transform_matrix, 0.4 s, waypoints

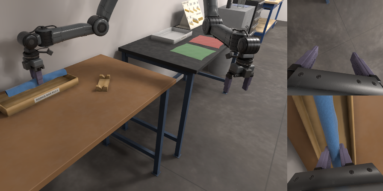R 250 -728 958, 0 1 -100, 78 63 1, 27. L 585 185 999, 0 0 -100, 0 100 0, 94. Camera 1323 -497 1489, -81 25 -52, 27 96 4
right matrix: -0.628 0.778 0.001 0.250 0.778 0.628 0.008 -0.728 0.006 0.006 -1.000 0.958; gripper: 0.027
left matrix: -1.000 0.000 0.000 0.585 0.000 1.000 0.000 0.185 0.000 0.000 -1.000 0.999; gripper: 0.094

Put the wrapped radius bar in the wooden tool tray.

right matrix: -0.628 0.778 0.001 0.241 0.778 0.628 0.004 -0.738 0.003 0.004 -1.000 0.950; gripper: 0.000
left matrix: -1.000 -0.001 0.000 0.585 -0.001 1.000 0.000 0.184 0.000 0.000 -1.000 0.999
